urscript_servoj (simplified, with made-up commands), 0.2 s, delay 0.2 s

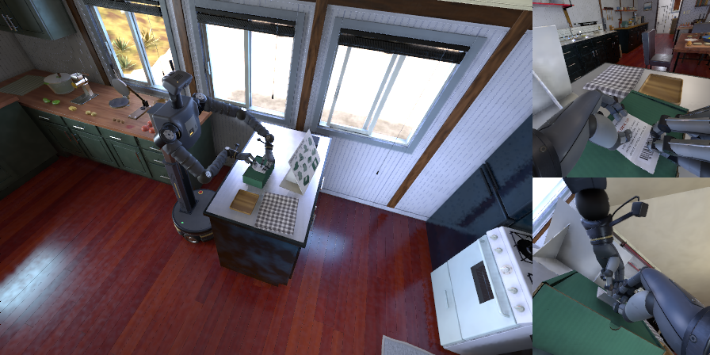R joints 45 8 -90 93 -41 -94 94, 553 38 104, 76 -11 -64, 63 -9 77, 0, tips 15 36 124, 23 51 125, 6 52 124, -10 43 56, -22 42 51. L joints 69 24 -82 57 124 -48 -28, 623 25 96, -31 -44 -84, -69 71 -12, 25, tips 16 -26 125, 24 -67 125, 6 -65 125, -9 -40 66, -21 -39 60. Torso joints 816. Base. Camera 918 -1187 1327, -15 67 -73, 96 26 4
right: servoj([0.7921, 0.1472, -1.5686, 1.6301, -0.7209, -1.6462, 1.6339])
right: rq_move(254)
right: set_thumb([0.015, 0.036, 0.124])
right: set_index([0.023, 0.051, 0.125])
right: set_middle([0.006, 0.052, 0.124])
right: set_ring([-0.010, 0.043, 0.056])
right: set_little([-0.022, 0.042, 0.051])
left: servoj([1.2016, 0.4252, -1.4319, 0.9979, 2.1701, -0.8356, -0.4950])
left: rq_move(189)
left: set_thumb([0.016, -0.026, 0.125])
left: set_index([0.024, -0.067, 0.125])
left: set_middle([0.006, -0.065, 0.125])
left: set_ring([-0.009, -0.040, 0.066])
left: set_little([-0.021, -0.039, 0.060])
set_torso([0.816])
set_base([0.000, 0.000, 0.0000])

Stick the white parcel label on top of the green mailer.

right: servoj([0.7880, 0.1481, -1.5674, 1.6672, -0.7265, -1.6727, 1.6098])
right: rq_move(176)
right: set_thumb([0.014, 0.020, 0.124])
right: set_index([0.023, 0.067, 0.126])
right: set_middle([0.006, 0.066, 0.125])
right: set_ring([-0.010, 0.041, 0.061])
right: set_little([-0.021, 0.040, 0.056])
left: servoj([1.1895, 0.4195, -1.4376, 0.9844, 2.1662, -0.8365, -0.5025])
left: rq_move(179)
left: set_thumb([0.011, -0.025, 0.125])
left: set_middle([0.005, -0.070, 0.128])
set_base([0.000, 0.000, 0.0002])
